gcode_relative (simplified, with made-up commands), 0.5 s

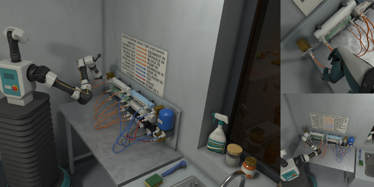R 484 -380 1132, 64 47 -61, -3 -77 -63, 17, tips 17 24 106, 17 70 108, 6 44 74, -10 40 66, -22 39 60. Base. Camera -1403 -1235 1970, 87 21 -44, 26 -97 5

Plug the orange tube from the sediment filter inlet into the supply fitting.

G91 G1 X-59.2 Y-8.0 Z24.3 A-5.3 B14.0 C29.7 S17.2
